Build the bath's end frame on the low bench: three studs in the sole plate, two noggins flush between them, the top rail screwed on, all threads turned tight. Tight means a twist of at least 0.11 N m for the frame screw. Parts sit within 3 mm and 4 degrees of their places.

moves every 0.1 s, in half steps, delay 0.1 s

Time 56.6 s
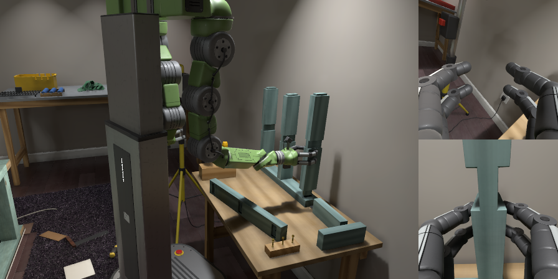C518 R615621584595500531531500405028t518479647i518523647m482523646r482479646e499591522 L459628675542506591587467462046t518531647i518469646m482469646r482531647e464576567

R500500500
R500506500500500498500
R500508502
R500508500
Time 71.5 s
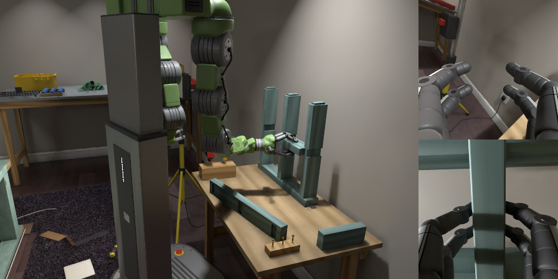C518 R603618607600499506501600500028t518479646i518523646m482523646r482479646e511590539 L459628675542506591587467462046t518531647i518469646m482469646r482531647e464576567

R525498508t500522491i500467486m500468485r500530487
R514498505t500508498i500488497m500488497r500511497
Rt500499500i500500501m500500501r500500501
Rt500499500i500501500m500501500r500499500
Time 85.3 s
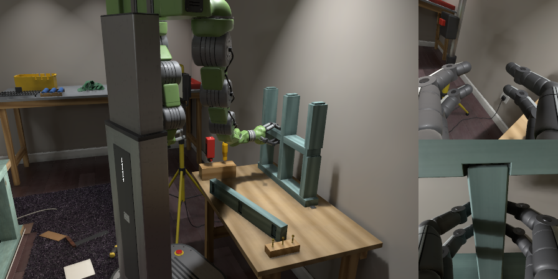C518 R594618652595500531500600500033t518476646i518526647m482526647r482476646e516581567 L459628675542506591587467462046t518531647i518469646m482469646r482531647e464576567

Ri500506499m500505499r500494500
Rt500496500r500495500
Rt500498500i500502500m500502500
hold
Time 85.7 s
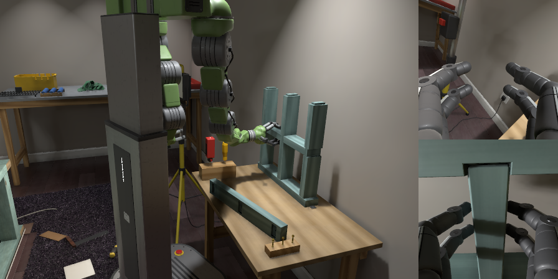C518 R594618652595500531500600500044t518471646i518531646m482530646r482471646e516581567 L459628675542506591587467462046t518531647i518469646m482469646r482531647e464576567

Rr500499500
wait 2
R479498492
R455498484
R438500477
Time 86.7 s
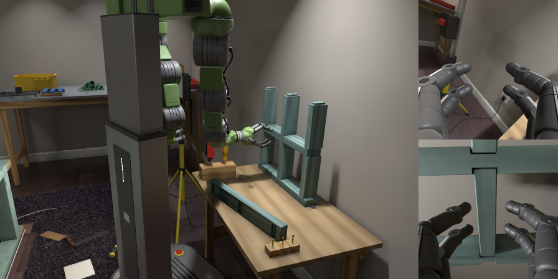C518 R575620643595507531494600496046t518470646i518531647m482531647r482469646e508587552 L459628675542506591587467462046t518531647i518469646m482469646r482531647e464576567

R458522445486498529500
R464522443483496533500
R465520441483498533500
R465520441483498533500
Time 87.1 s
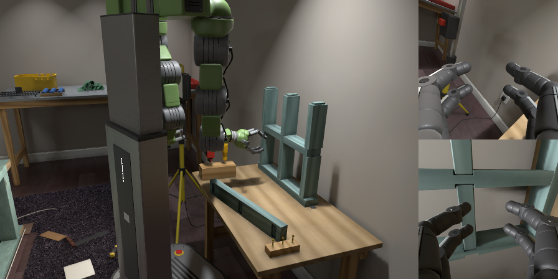C518 R567625632590530531474595486046t518470646i518531647m482531647r482469646e506589540 L459628675542506591587467462046t518531647i518469646m482469646r482531647e464576567

R466520443483498533500
R468520443483498533500e498500448
R469520441483498533500e498500452
R471518441485496535500e496496454
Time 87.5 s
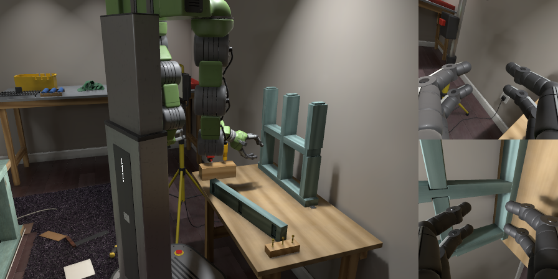C518 R559630620579554528452584474046t518470646i518531647m482531647r482469646e505589527 L459628675542506591587467462046t518531647i518469646m482469646r482531647e464576567

R471518441485496535500e495492458
R471520440483496533500e493492461
R471520440483496533500
R471518440483496533500
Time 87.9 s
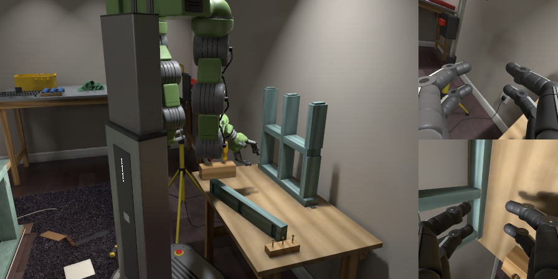C518 R552635607562575523434565463046t518470646i518531647m482531647r482469646e504587517 L459628675542506591587467462046t518531647i518469646m482469646r482531647e464576567

R471518440483496533500
R469520439485494535500
R469518441485494535500
R469520439485496533500
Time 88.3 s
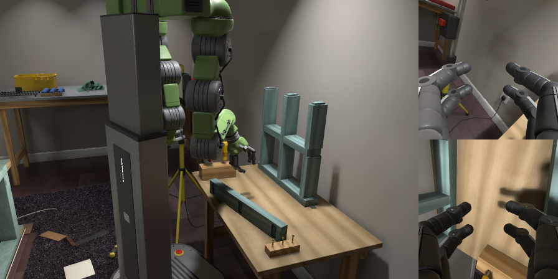C518 R545640593539591516422542454046t518470646i518531647m482531647r482469646e501585510 L459628675542506591587467462046t518531647i518469646m482469646r482531647e464576567

R469520437485496533500
R469522435483496535500
R467524437483494533500
R470536445488494529500
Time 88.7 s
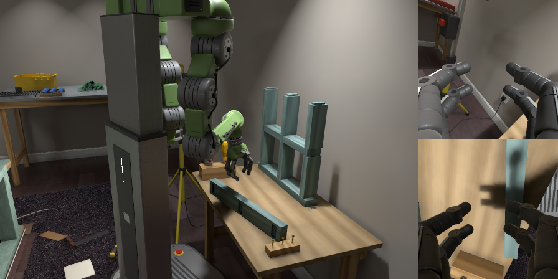C518 R536645578512599505416513447046t518470646i518531647m482531647r482469646e494583506 L459628675542506591587467462046t518531647i518469646m482469646r482531647e464576567

R475548456490496525500
R486546475
R495536492498500504500
R498522498
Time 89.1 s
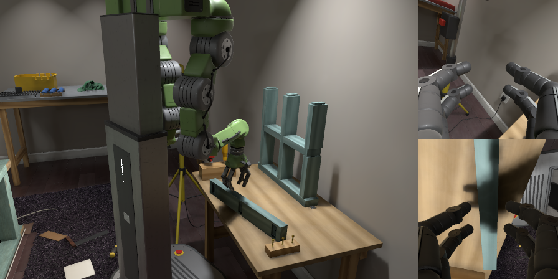C518 R532654571500600501416500445046t518470646i518531647m482531647r482469646e492583506 L459628675542506591587467462046t518531647i518469646m482469646r482531647e464576567

hold
hold
hold
R502514502
R502532504
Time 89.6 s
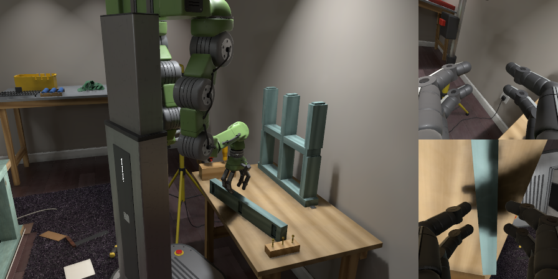C518 R532655571500600501416500445046t518470646i518531647m482531647r482469646e492583506 L459628675542506591587467462046t518531647i518469646m482469646r482531647e464576567

R502546502
R500552500
R498550500
R500542500t500502500i500497500m500497500r500502500
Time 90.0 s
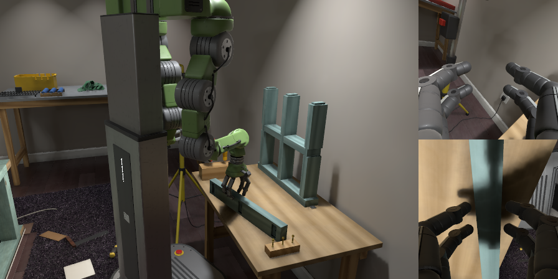C518 R533666572500600500416500445046t518470646i518531647m482531647r482469646e493585509 L459628675542506591587467462046t518531647i518469646m482469646r482531647e464576567

R500528500t500504500i500495500m500495500r500505500
R500512500i500495500m500495500
R498504500t500504500i500495500m500495500r500505500
Rt500504500i500495500m500495500r500504500
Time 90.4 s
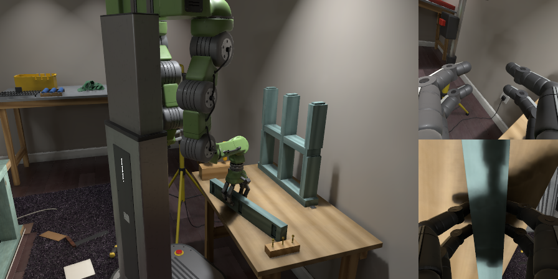C518 R533671572500600500416500446039t518473646i518528647m482527647r482473646e494586509 L459628675542506591587467462046t518531647i518469646m482469646r482531647e464576567

R500500500i500495500m500495500r500504500
Rt500504500i500495500m500500499r500504500
Rt500504499i500492498m500491498r500508498
Rt500515494i500476490m500475490r500523491
Rt500525489i500462481m500461481r500536482
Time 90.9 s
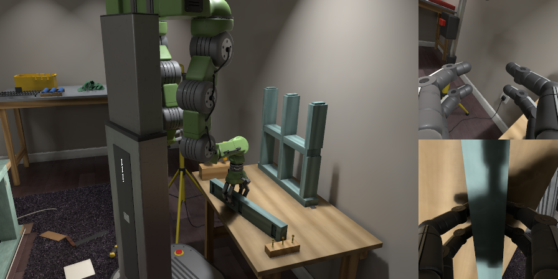C518 R533671572500600500416500446031t518477646i518524647m482524646r482477646e494586509 L459628675542506591587467462046t518531647i518469646m482469646r482531647e464576567

Rt500527487i500460478m500459478r500539479
Rm500460479
Ri500461479m500461479
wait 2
R500474500
R500450500
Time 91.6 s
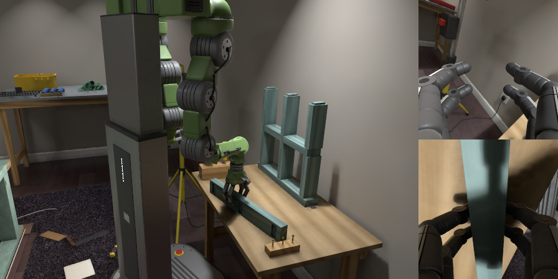C518 R533670572500600500416500445028t518478645i518522646m482522646r482478646e494586509 L459628675542506591587467462046t518531647i518469646m482469646r482531647e464576567

R502430504500500498500
R505416508500500496500
R518406524505502488500
R529404538508502479500
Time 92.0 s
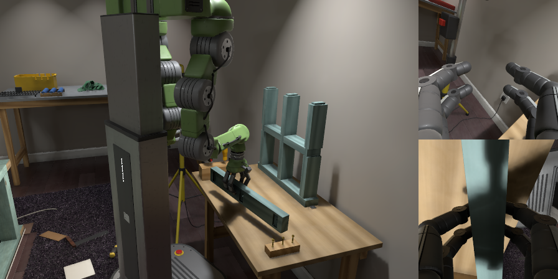C518 R535653574503600504416505446028t518478645i518522646m482522646r482478645e493583507 L459628675542506591587467462046t518531647i518469646m482469646r482531647e464576567

R536406549510502473500
R538406553512504471500
R536408553512504471500
R536406553512504469500
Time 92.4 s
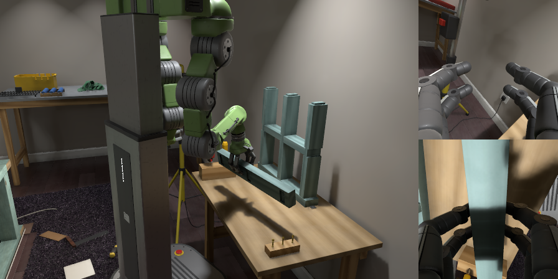C518 R542636584521597511417524449028t518478645i518522646m482522646r482478645e495583508 L459628675542506591587467462046t518531647i518469646m482469646r482531647e464576567

R536408551512504469500
R536408551512504469500
R534408551512506469500
R532406551515506467500
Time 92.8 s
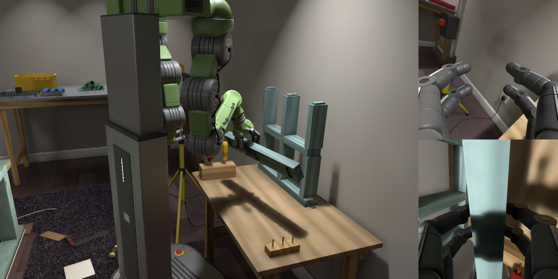C518 R552613597545587521425549457028t519478645i518522646m482522646r482478645e501583514 L459628675542506591587467462046t518531647i518469646m482469646r482531647e464576567

R532406551515504467500
R530406549513504467500
R530406551515504467500
R528408550515504467500
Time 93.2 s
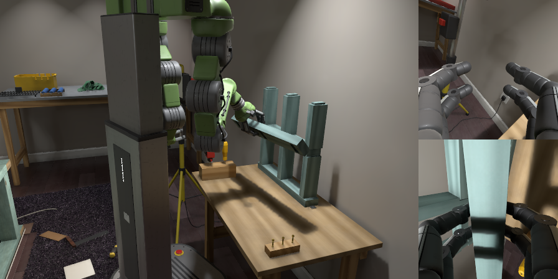C518 R559596606563573527436568465028t519478645i518523646m482522646r482478645e503582521 L459628675542506591587467462046t518531647i518469646m482469646r482531647e464576567

R528406550513506467500
R528404548513506467500
R528406548513506465500
R530408551515506465500
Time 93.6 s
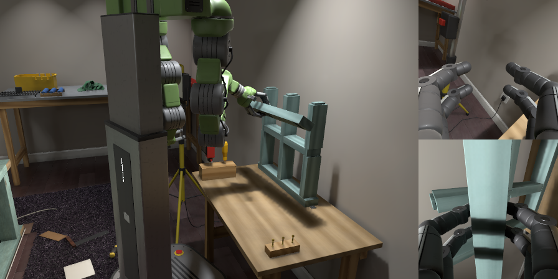C518 R567573619581550531455587477028t519478645i518523646m482522646r482478645e506582535 L459628675542506591587467462046t518531647i518469646m482469646r482531647e464576567

R534410553515504465500
R542416553515502465500
R552426558515502465500
R559438563515504467500
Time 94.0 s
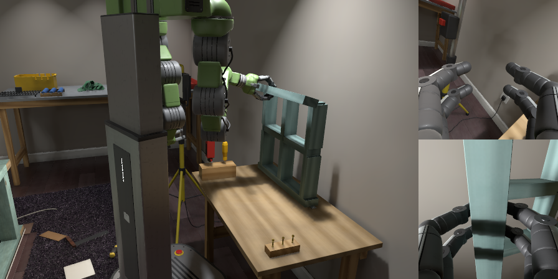C518 R577554632591524533478597490028t519479645i518523646m482522646r482478645e508580547 L459628675542506591587467462046t518531647i518469646m482469646r482531647e464576567

R569452564514504469500
R573470562512502473500
R562500549508500479500
R546528532505500486500
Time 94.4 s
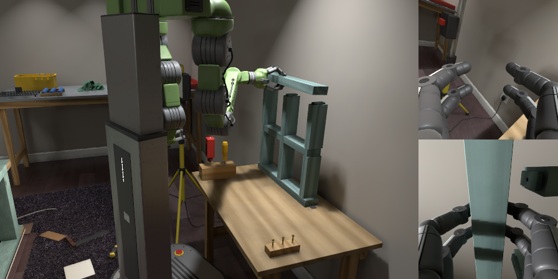C518 R592548645595503531497600499028t519479645i518523646m482522646r482478645e514579558 L459628675542506591587467462046t518531647i518469646m482469646r482531647e464576567

R523540514503500492500
R506536500
R498520496
hold
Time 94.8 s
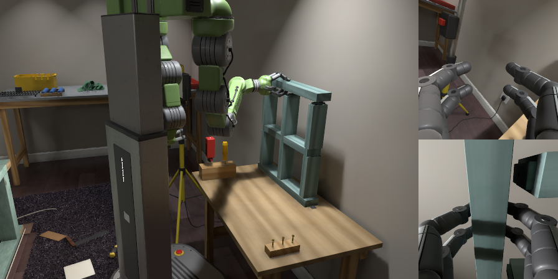C518 R596555647595499531500600501028t519479645i518523646m482522646r482478645e514580558 L459628675542506591587467462046t518531647i518469646m482469646r482531647e464576568

R498498498
R498498498496500500500
hold
hold
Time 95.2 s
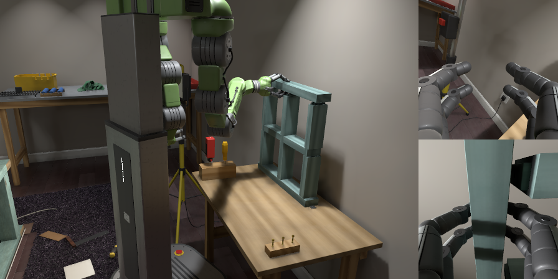C518 R595555647595500531500600500028t519479645i518523646m482522646r482478645e514580558 L459628675542506591587467462046t518531647i518469646m482469646r482531647e464576567

hold
hold
R498496496
R496496496
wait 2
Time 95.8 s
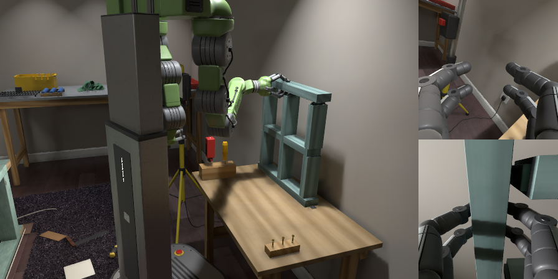C518 R595555647595500531500600500028t519479645i518523646m482522646r482478645e514580557 L459628675542506591587467462046t518531647i518469646m482469646r482531647e464576567

hold
R498498498
R500502498496500500500
R500506498494500500500
R500508498494500500500
R498508496494500500500
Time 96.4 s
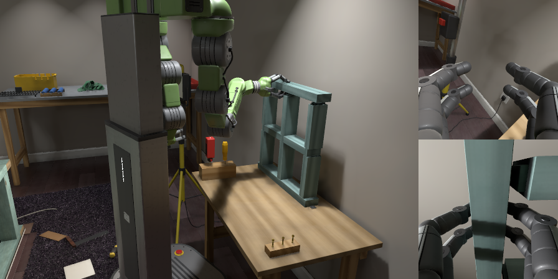C518 R595556647595501531500600499028t519479645i518523646m482522646r482478645e514581557 L459628675542506591587467462046t518531647i518469646m482469646r482531647e464576567

R498508496
R498508498
R498508498
R498508498
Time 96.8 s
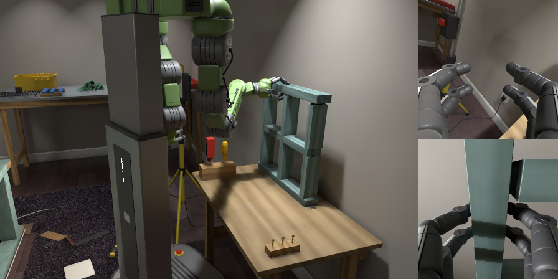C518 R596559646595501531499600497028t519479645i518523646m482522646r482478645e514581556 L459628675542506591587467462046t518531647i518469646m482469646r482531647e464576567

R498508498
R498510498500500500500t500514495i500476490m500477491r500523491
Rt500501500i500497500m500498500r500503500
Rt500499500i500501500m500501500r500499500
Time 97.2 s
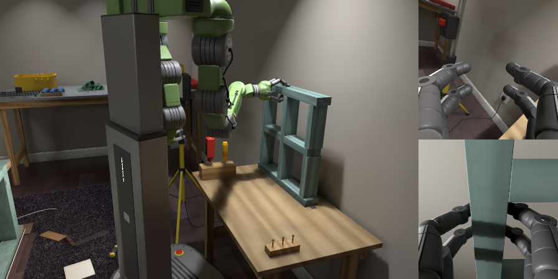C518 R596561646595501532500600498029t519478645i518523646m482522646r482477646e514581556 L459628675542506591587467462046t518531647i518469646m482469646r482531647e464576568

Rt500499500i500502500m500501500
Rt500499500i500502500m500502500r500499500
Rt500499500i500502500m500502500r500499500
Rt500495500i500505500m500506500r500495500
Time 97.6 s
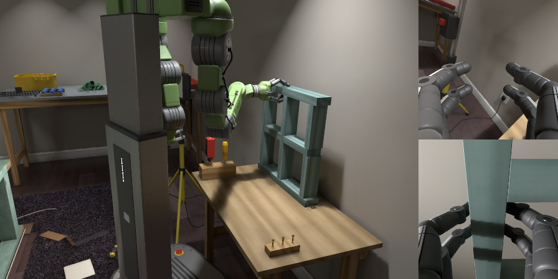C518 R595561646595501532500600497034t519475646i518525646m482524646r482474646e514581556 L459628675542506591587467462046t518531647i518469646m482469646r482531647e464576567

Rt500493500i500505500r500495500
Rm500505500r500495500
Rt500498501r500498500
Ri500501500
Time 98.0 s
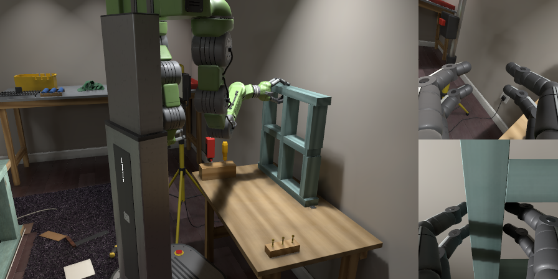C518 R596561646595501531500600497046t519468646i518530647m482530646r482469646e514581556 L459628675542506591587467462046t518531647i518469646m482469646r482531647e464576567

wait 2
R477498492t500502500i500498500m500498500r500502500
R455496484t500508500i500492500m500493500r500507500
R438496477t500512500i500488500m500488500r500511500
R434500471t500512500i500489500m500488500r500511500
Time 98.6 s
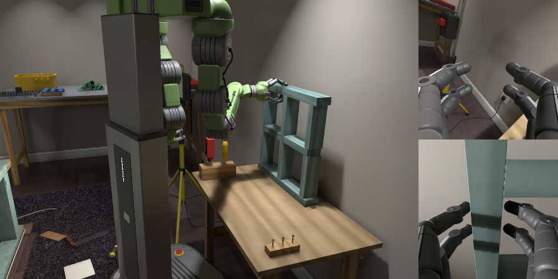C518 R591561645595501532500600497041t519471647i518528647m482529646r482471646e512582554 L459628675542506591587467462046t518531647i518469646m482469646r482531647e464576567

R443514455496506506500t500505498i500493498m500493498r500507498
R461530437491510511500t500510497i500486496m500487496r500514496
R484546423486514519500t500510496i500486495m500487495r500514495
R501556416484518523500t500500502i500501502m500501502r500500502
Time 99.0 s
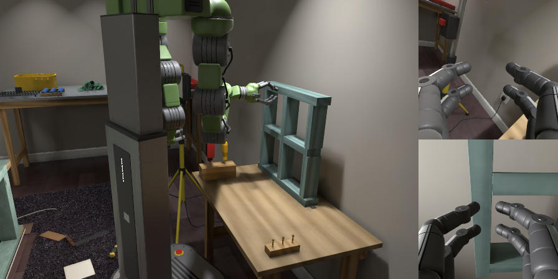C518 R579566633596508527493600493012t519485645i518513644m482514644r482486644e507585543 L459628675542506591587467462046t518531647i518469646m482469646r482531647e464576567

R509560412482520523500t500505499i500493498m500493498r500507498
R509560410482520525500t500494502i500508503m500507503r500493503
R509560410482520525500t500496501m500505502r500495502
R507560412482522525500
